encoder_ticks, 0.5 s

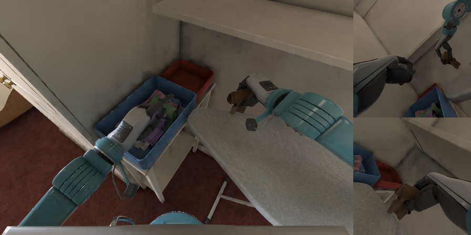R joints 30 51 -34 138 12 -74 52, 484 -210 981, 40 4 -91, 91 10 41, 12, tips 15 33 125, 21 61 126, 4 61 126. L joints -4 28 -32 143 -9 -28 25, 392 47 1007, 67 -46 -58, -47 33 -82, 0, tips 32 -78 94, 29 -110 121, 5 -40 64. Torso joints 306. Base. Head 0 54. Camera 141 0 1351, 58 0 -81, 0 -100 0
2385,2624,1658,3617,2185,1209,2643,12,15,33,125,21,61,126,4,61,126,2006,2369,1684,3680,1947,1729,2329,0,32,-78,94,29,-110,121,5,-40,64,306,0,0,2048,2047,2667

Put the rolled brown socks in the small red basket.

2385,2624,1658,3616,2185,1210,2642,0,15,36,124,21,58,125,4,59,125,2007,2369,1684,3680,1948,1729,2330,0,32,-78,94,29,-110,122,5,-40,65,306,3,12,2099,2047,2667
